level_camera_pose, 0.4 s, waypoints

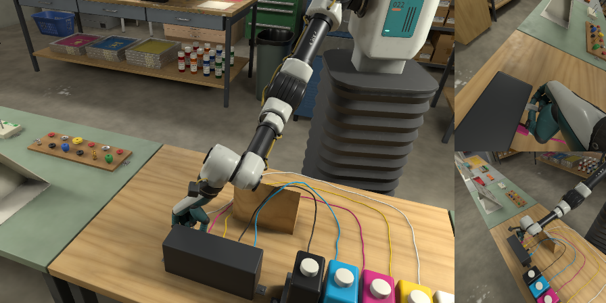R -69 667 580, 16 92 -36, -89 29 35, 0, tips 14 38 103, 18 59 108, 6 45 63, -10 43 56, -22 42 50. Base. Camera 703, 2 56 83, 100 -3 0
R483667395516592464411529535000t500500500i500500500m500500500r500500500l500500500 B500500500

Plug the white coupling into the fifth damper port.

R483665393516592464411529534000t507518489i505478484r500500499l501499500
